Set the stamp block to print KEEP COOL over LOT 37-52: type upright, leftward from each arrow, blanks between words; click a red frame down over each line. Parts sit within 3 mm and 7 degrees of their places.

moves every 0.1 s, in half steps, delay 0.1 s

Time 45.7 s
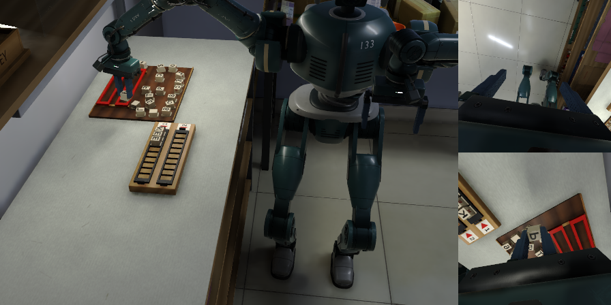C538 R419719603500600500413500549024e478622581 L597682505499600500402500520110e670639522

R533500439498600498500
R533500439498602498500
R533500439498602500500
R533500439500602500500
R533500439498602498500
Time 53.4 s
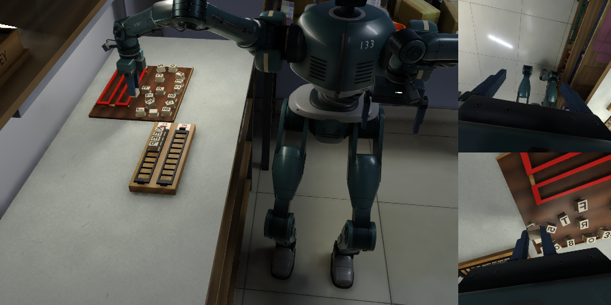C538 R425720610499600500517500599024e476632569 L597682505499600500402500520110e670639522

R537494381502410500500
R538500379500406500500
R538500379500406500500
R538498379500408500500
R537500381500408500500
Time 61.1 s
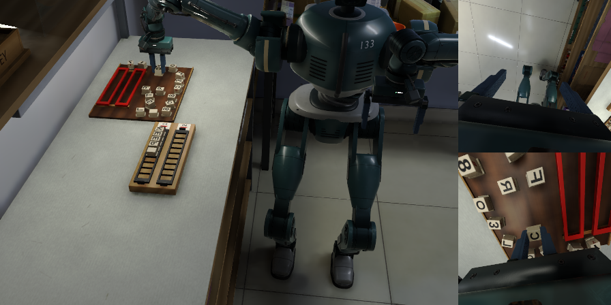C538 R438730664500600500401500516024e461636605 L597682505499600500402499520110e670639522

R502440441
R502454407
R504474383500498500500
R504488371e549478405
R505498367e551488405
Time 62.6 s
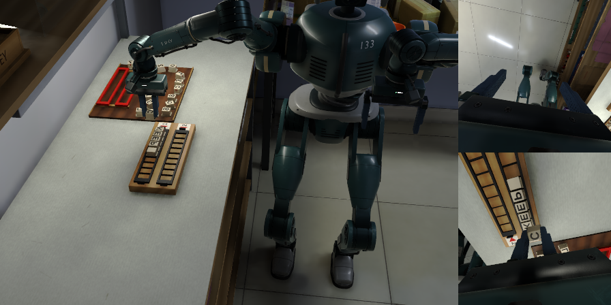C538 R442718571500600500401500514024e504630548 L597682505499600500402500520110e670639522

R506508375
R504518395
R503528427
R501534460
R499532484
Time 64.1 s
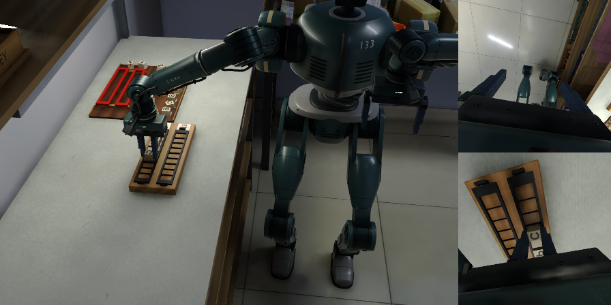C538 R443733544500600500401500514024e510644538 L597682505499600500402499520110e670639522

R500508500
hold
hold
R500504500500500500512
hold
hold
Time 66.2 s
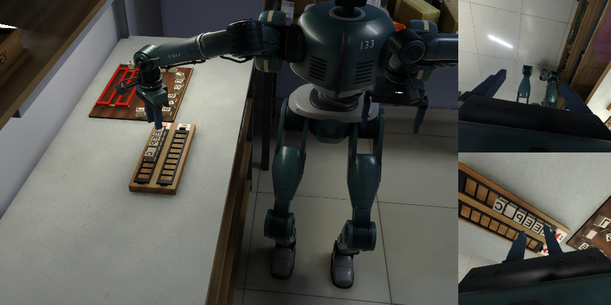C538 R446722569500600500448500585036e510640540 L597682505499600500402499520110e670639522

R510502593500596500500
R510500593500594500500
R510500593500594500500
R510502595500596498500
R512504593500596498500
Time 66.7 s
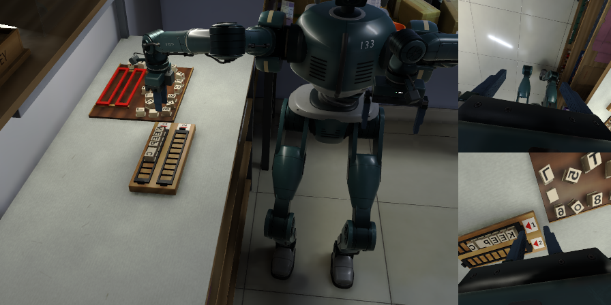C538 R449722594500600500533500594036e499642543 L597682505499600500402499520110e670639522

R511512589500590500500
R510526581500582500500
R505544562500562500500
R503556539500540500500
R503538519500520500500
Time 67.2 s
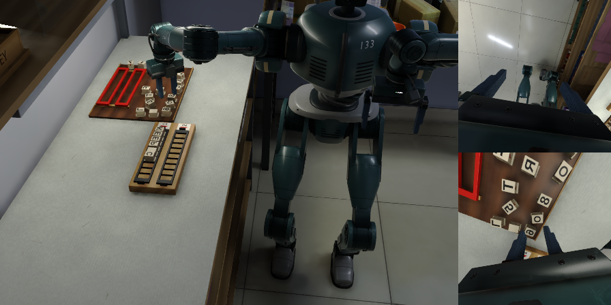C538 R451727616500600500590500544036e482648551 L597682505499600500402499520110e670639522

hold
R500500500
R500500500
R500502500
R500508502500504500500
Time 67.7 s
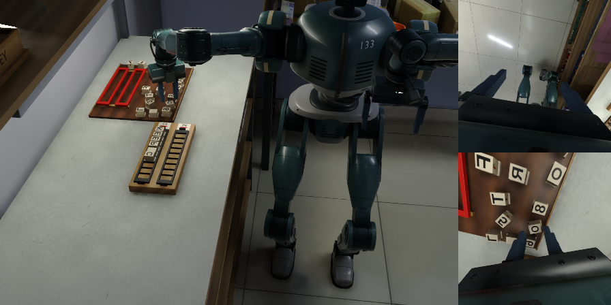C538 R452732618500600500593500536036e478650553 L597682505499600500402499520110e670639522

R499516504500508500500
R500524502
R500528500
R500522500
R500512500500500500476
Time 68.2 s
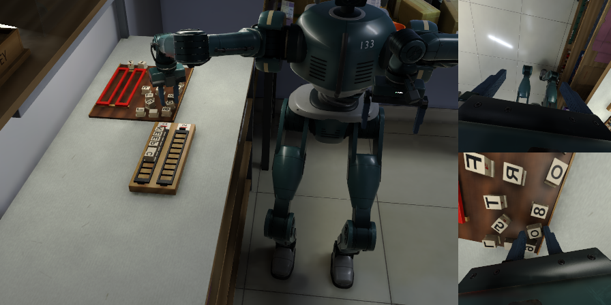C538 R452737618500600500594500533036e476652554 L597682505499600500402499520110e670639522

R500504500
hold
hold
R500498500
R500488500
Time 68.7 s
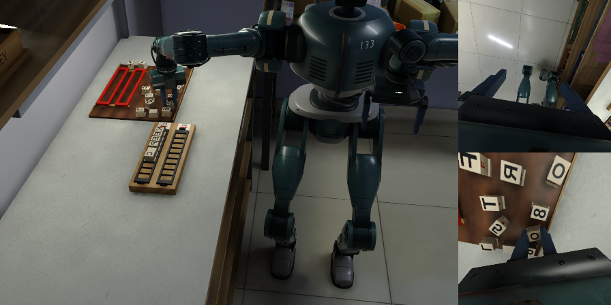C538 R452738619500600500594500533024e476652554 L597682505499600500402499520110e670639522

R500472500
R500458500
R501448496
R498438479500504500500
R495436457500508500500
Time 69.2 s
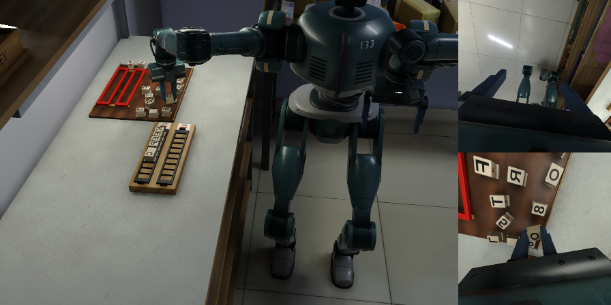C538 R452730618500600500594500533024e479650553 L597682505499600500402500520110e670639522

R491448421500512498500
R487464390500518498500
R484482369500522500500
R486494361498522500500e587514454
R486500361498524500500
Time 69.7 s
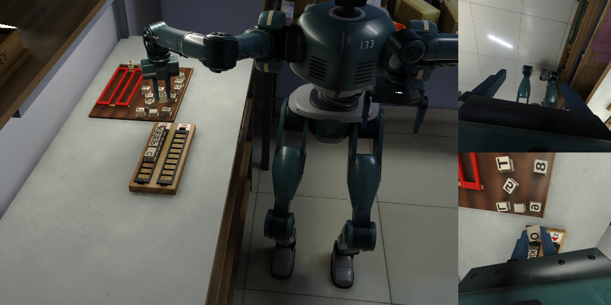C538 R449718596500600501598500520024e498650540 L597682505499600500402500520110e670639522

R484500361498524500500
R484500359498524500500
R484502359498524500500
R485508365498524500500
R485514378498522500500
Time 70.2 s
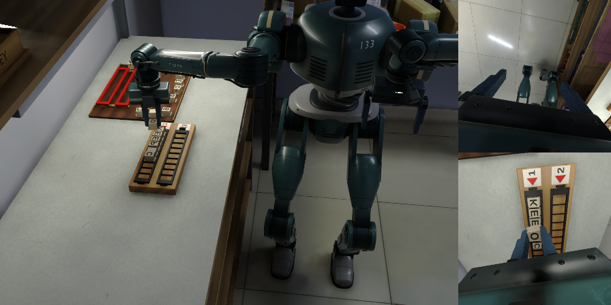C538 R445719559500600501600500499024e515656533 L597682505499600500402500520110e670639522

R490524409498516500500
R492532442498510502500
R495534473
R495528491
R498516500
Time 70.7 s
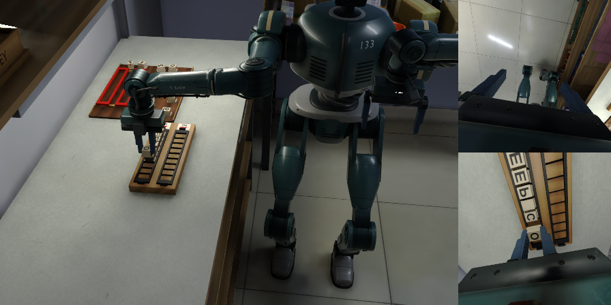C538 R443725537500600500599500487024e518663531 L597682505499600500402499520110e670639522

hold
hold
hold
R497500504500502500500
R497504506
R497516504500502500500
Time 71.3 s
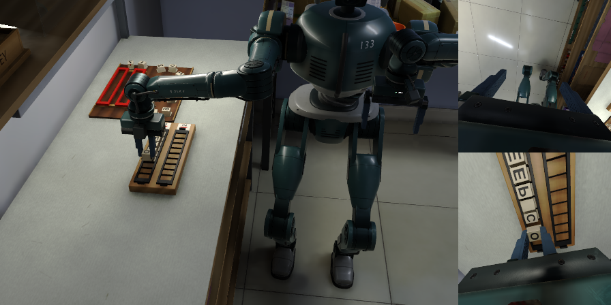C538 R443727538500600500599500486024e517664531 L597682505499600500402499520110e670639522

R498528500
R500528500
R500520500
R500514500
R500514500
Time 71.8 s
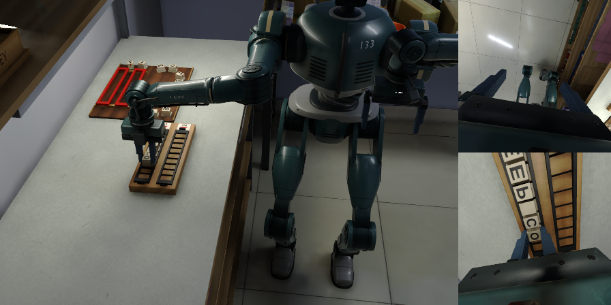C538 R442733538500600500599500485024e516666531 L597682505499600500402499520110e670639522

hold
hold
hold
R500502500500500498510
hold
R500502500500500500500
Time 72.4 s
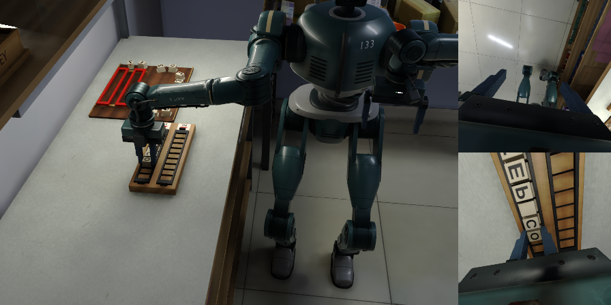C538 R442734538500600500599500485031e516667531 L597682505499600500402499520110e670639522

hold
R500492500
R500480500
R500466500
R500454500
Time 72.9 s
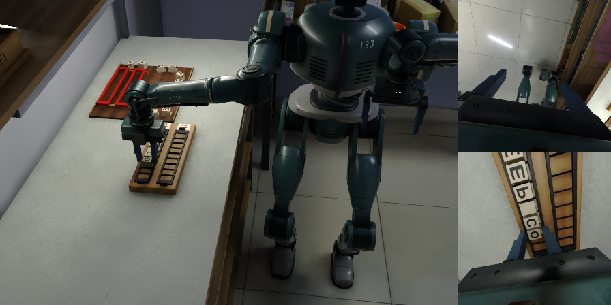C538 R442732538500600500599500485034e516667531 L597682505499600500402499520110e670639522

R500454510e501468504
R501464527
R502476555500502500500
R505486588
R504492614500502500500
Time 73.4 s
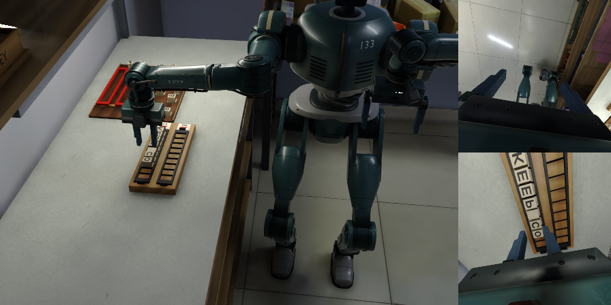C538 R443722546500600500599500485034e516660532 L597682505499600500402499520110e670639522

R506496627500502500500
R505500631
R505502631502504500500
R507502631e432484529
R507500631e424478537
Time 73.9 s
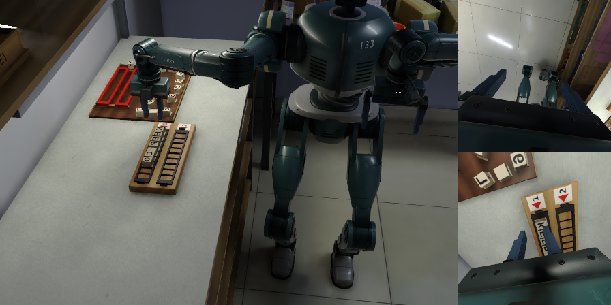C538 R444722580500600500598500482034e506656535 L597682505499600500402499520110e670639522

R505500631500502500500e417484544
R505500631502504500500e411490555
R507500631
R507500631502502500500
R507502631
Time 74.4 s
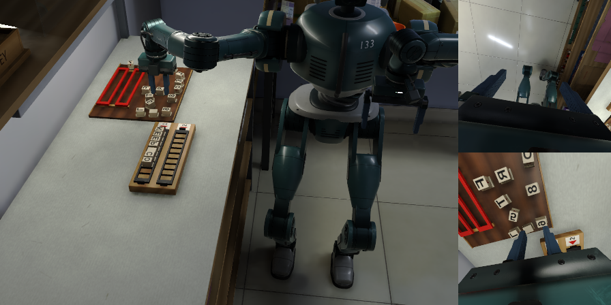C538 R446722615500600500598500480034e483652548 L597682505499600500402499520110e670639522

R507502631502502500500
R507500631502504500500
R508500629
R508500629500502500500
R508500629500502500500
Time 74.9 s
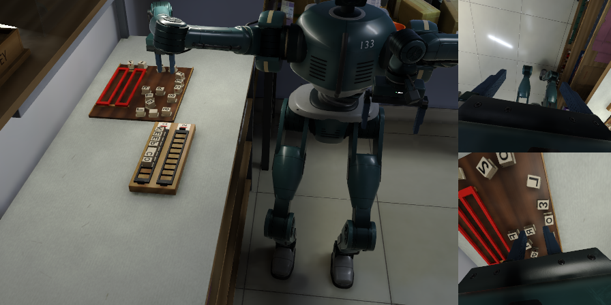C538 R448722649500600500598500478034e462653574 L597682505499600500402499520110e670639522

R506508627502504500500
R507520621
R507536601
R504552572500502500500
R499548538
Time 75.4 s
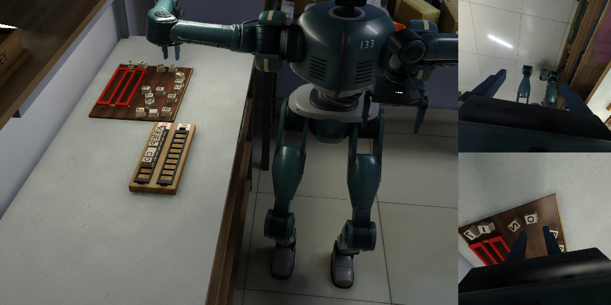C538 R449727680500600500597500476034e452661604 L597682505499600500402499520110e670639522

R500526514
hold
hold
hold
hold
R498504498500496500500
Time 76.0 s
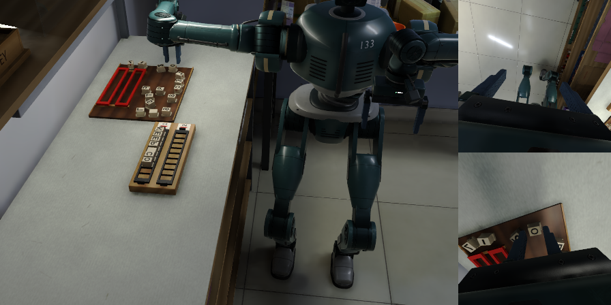C538 R449732683500600500597500475034e452664609 L597682505499600500402499520110e670639522

R499508496500492500500
R499510496
R498512498
R500520498
R500526500
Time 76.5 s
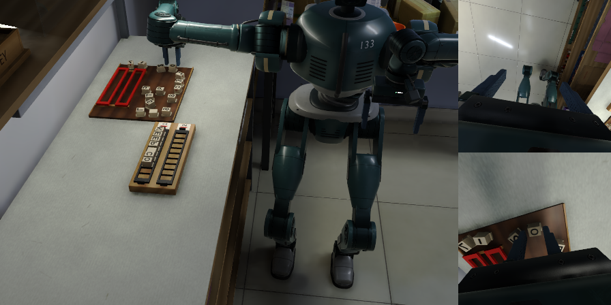C538 R449734682500600500598500479034e452664609 L597682505499600500402499520110e670639522

R500522500
R500512500500500500478
hold
hold
hold
